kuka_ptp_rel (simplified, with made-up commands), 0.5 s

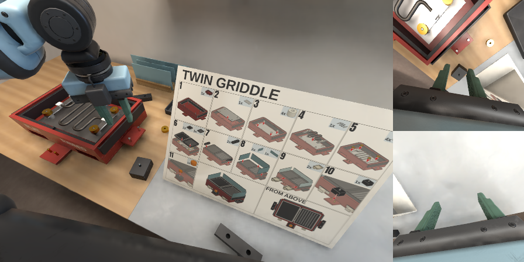R joints 137 106 -93 134 96 -104 -136, 282 -462 114, 1 0 -100, -26 -97 0, 80. L joints 137 55 -95 118 103 -94 -94, 438 252 151, 0 1 -100, 38 -92 0, 37. Torso joints 385. Base. Head 10 50. Camera 198 14 433, 63 11 -77, 17 -98 0

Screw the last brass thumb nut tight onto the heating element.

R: PTP_REL {A1 0.01, A2 -0.06, A3 0.02, A4 0.05, A5 0.03, A6 -0.02, A7 0.10}
L: PTP_REL {A1 -0.02, A2 0.07, A3 -0.01, A4 -0.01, A5 -0.01, A6 0.01, A7 -0.07}
SET_base({forward 14.1, left -17.7, turn_left 1.02})
